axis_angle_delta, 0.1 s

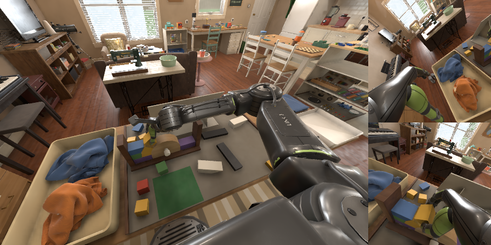R 472 -1 947, -1 34 -94, 100 -1 -1, 40, tips 15 17 124, 23 72 126, 7 72 126, -10 43 56, -22 42 51. L 296 415 1196, 0 0 -100, -100 0 0, 96, tips 15 12 123, 23 -106 124, 6 -106 125, -10 -40 66, -21 -39 60. Base. Head -20 45. Camera 98 -26 1384, 66 -24 -71, -34 -94 0

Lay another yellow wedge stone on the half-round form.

right position: 0.0 0.1 -0.5; rotation: -0.49 -0.87 0.01 0.5; gripper: 2.5; thumb: 0.1 1.8 -0.4; index: -0.1 -0.8 -0.2; middle: -0.1 -1.0 -0.2; ring: 0.0 0.0 0.0; little: 0.1 0.0 0.0
left position: 0.0 0.0 0.0; rotation: 0.78 -0.62 0.02 0.1; thumb: 0.0 0.0 0.0; index: -0.1 0.0 0.0; middle: 0.0 0.0 0.0; ring: 0.0 0.0 0.0; little: 0.0 0.0 0.0
base: 0.0 0.0 0.0
